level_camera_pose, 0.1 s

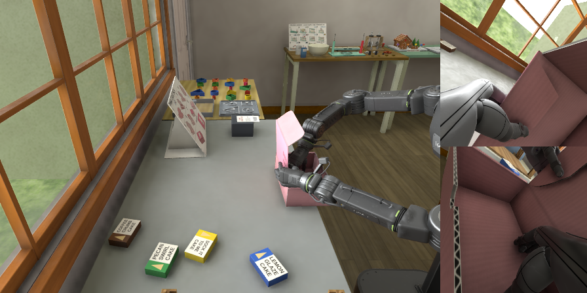R 292 693 1017, -3 100 -2, -72 -4 -69, 81, tips 12 -11 102, 17 89 104, 2 83 105, -11 90 103, -24 88 86. L 211 567 898, -1 20 98, 100 1 1, 10, tips 14 -23 106, 19 -52 108, 4 -39 98, -10 -38 94, -19 -37 85. Base. Camera 706, -1 48 88, 100 2 0
R573673504497600498428496431081t500500500i500500500m500500500r500500500l500500500 L553642475499520598600501501010t500500500i500500500m500500500r500500500l500500500 B500500500

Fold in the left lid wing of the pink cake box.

R573676505498600499427498431070t497506501m500499503 L552642475498521598600500502000t503478494m501509493r501508494l504506495
